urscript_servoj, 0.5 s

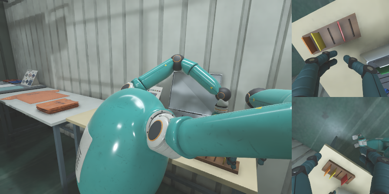R joints -16 118 47 129 -65 82 68, 328 -303 153, 0 0 -100, -96 28 0, 96, tips 0 -57 146, 12 56 147, -12 56 147. L joints 147 23 -122 88 -39 56 163, 445 -67 104, -2 -1 -100, -15 99 -1, 15, tips 0 16 145, 12 -16 147, -12 -15 146. Torso joints 435. Base. Camera -191 -605 511, 37 89 -25, 92 -38 1
servoj([-0.2717, 2.0573, 0.8274, 2.2564, -1.1288, 1.4233, 1.1917]) # right
rq_move(61) # right
set_thumb([0.000, -0.057, 0.146]) # right
set_index([0.012, 0.056, 0.147]) # right
set_middle([-0.012, 0.056, 0.147]) # right
servoj([2.5692, 0.4043, -2.1259, 1.5275, -0.6795, 0.9756, 2.8478]) # left
rq_move(225) # left
set_thumb([0.000, 0.016, 0.145]) # left
set_index([0.012, -0.016, 0.147]) # left
set_middle([-0.012, -0.015, 0.146]) # left
set_torso([0.435])
set_base([0.000, 0.000, 0.0000])

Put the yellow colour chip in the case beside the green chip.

servoj([-0.2724, 2.0614, 0.8274, 2.2557, -1.1272, 1.4203, 1.1928]) # right
rq_move(60) # right
set_thumb([0.000, -0.058, 0.146]) # right
set_index([0.012, 0.057, 0.146]) # right
set_middle([-0.012, 0.056, 0.146]) # right
servoj([2.7527, 0.0107, -2.4142, 1.3224, -0.0897, 0.8927, 3.0016]) # left
rq_move(226) # left
set_middle([-0.012, -0.014, 0.146]) # left
set_base([0.000, 0.000, -0.0001])
